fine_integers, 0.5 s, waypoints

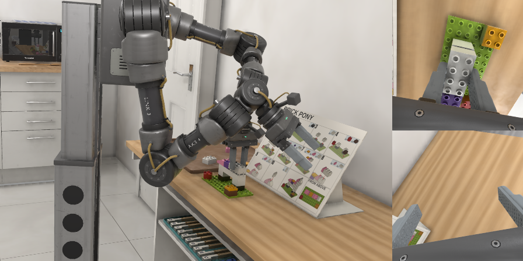R 502 -346 251, 75 -22 -63, -42 -89 -19, 110. L 398 45 87, 1 0 -100, -92 -38 -1, 30. Base. Camera 113 -1443 566, 9 97 -24, 99 -7 7
50195,-34596,25130,27141,-7463,13485,11000,39763,4484,8691,-26063,17446,-60,3038,0,0,0

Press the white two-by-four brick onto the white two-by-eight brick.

50190,-34591,25158,27145,-7469,13491,11000,39767,4474,8988,-26071,17452,-43,0,0,1,1
